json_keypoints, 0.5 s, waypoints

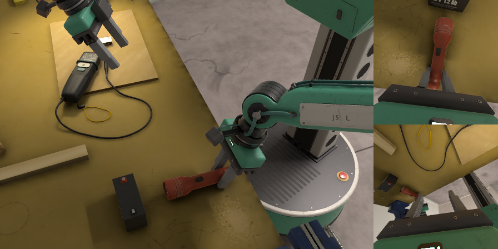R 683 -105 197, -34 36 -87, -72 -69 -1, 66. L 630 184 18, 35 -11 -93, -31 -95 0, 28. Camera 971 497 713, -41 -51 -76, -79 62 0
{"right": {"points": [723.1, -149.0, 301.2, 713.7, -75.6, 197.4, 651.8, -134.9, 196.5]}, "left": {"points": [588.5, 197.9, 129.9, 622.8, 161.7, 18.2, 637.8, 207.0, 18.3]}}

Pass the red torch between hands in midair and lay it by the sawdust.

{"right": {"points": [722.8, -148.8, 301.3, 713.5, -75.4, 197.6, 651.6, -134.7, 196.6]}, "left": {"points": [588.1, 198.9, 126.2, 617.6, 146.5, 14.9, 643.4, 222.0, 14.8]}}
